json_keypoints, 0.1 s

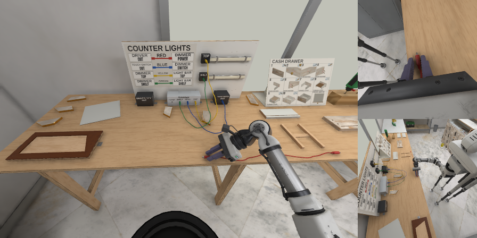R 565 -163 18, 2 73 -68, 100 -3 0, 20. Base. Head -4 41. Camera 254 -6 510, 75 -5 -66, -7 -100 0
{"arm": {"points": [562.4, -250.2, 100.2, 545.5, -162.1, 18.0, 585.1, -163.3, 18.2]}, "base": [0.0, 0.0, 0.000], "head": [-0.070, 0.715]}

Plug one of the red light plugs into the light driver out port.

{"arm": {"points": [562.1, -249.1, 95.4, 545.4, -161.0, 13.2, 585.0, -162.3, 13.4]}, "base": [0.1, 0.0, 0.000]}
